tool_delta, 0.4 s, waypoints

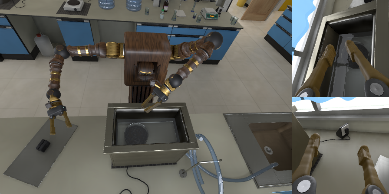R -387 764 341, 40 27 -88, -88 38 -28, 85. L 61 638 422, -68 53 -50, -41 28 87, 24. Camera 1080, 8 79 61, 100 -10 0

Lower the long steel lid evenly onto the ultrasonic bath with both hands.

R465635477453486499497 L524572498510526549500
